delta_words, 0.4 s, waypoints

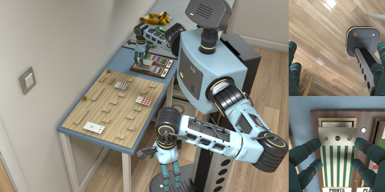R 0 1223 1687, 0 100 0, 34 0 94, 45, tips 18 -29 130, 19 32 131, -19 31 131, -19 -30 131. L 77 892 633, 0 100 0, -35 0 94, 112, tips 19 66 131, 19 -66 131, -19 -66 131, -19 66 131. Base. Camera 1288, 1 67 74, 100 -2 0

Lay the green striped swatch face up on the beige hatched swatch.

R down 8 near 1 tipaway 0 close 14t500512497i500480495m500480495r500519495 L near 1 B500500500
